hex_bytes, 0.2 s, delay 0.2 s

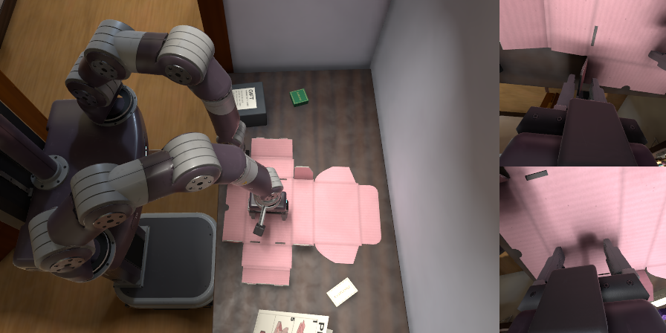R -14 1105 370, 0 100 0, 100 0 -7, 76. L -115 1082 497, -7 100 1, -9 0 -100, 30. Base. Camera 1119, -6 90 43, 100 6 0

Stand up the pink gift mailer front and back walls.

80080080080080080030080E8097EF800800800EC5800800800
